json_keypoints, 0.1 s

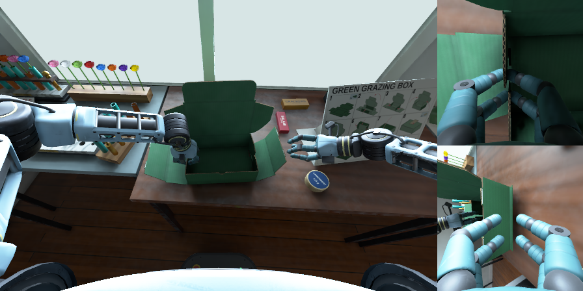R 479 -263 107, 33 76 -57, 3 -61 -79, 20, tips 18 -20 130, 19 16 129, -19 16 129, -19 -17 130. L 476 114 50, 21 1 -98, 1 -100 -1, 0, tips 19 0 126, 19 -13 129, -19 -7 127, -19 5 126. Base. Head 0 54. Camera 126 -2 615, 59 0 -81, 0 -100 0
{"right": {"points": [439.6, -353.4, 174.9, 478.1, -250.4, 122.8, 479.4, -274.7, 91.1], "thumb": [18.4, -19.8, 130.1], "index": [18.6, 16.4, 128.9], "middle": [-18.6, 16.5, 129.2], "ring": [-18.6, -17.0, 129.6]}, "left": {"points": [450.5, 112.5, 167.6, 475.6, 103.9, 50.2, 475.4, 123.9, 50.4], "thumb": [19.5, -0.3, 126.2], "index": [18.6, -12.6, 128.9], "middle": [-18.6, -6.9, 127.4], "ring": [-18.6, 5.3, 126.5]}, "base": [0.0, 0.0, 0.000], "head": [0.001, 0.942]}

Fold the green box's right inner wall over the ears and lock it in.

{"right": {"points": [438.9, -346.6, 145.8, 478.1, -239.7, 100.5, 479.5, -268.9, 60.1], "thumb": [18.4, -23.6, 130.4], "index": [18.6, 23.6, 130.5], "middle": [-18.6, 23.5, 130.8], "ring": [-18.6, -22.6, 130.8]}, "left": {"points": [450.0, 113.1, 163.4, 475.8, 103.9, 46.2, 475.6, 123.9, 46.3], "thumb": [19.1, -19.3, 112.2], "index": [17.6, 22.4, 102.9], "middle": [-19.6, 23.1, 104.4], "ring": [-19.6, -24.6, 102.7]}, "base": [0.1, -0.1, 0.000]}
